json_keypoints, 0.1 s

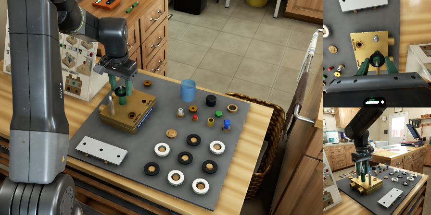R 550 122 947, 0 0 -100, 0 100 0, 46. Base. Camera -120 -365 1677, 63 32 -71, 44 -90 -1
{"arm": {"points": [550.5, 121.5, 1067.1, 550.4, 88.9, 947.0, 550.3, 154.8, 947.2]}, "base": [0.0, 0.0, 0.000]}

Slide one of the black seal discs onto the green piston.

{"arm": {"points": [550.0, 121.2, 1040.7, 550.0, 91.7, 920.6, 549.9, 151.7, 920.8]}}
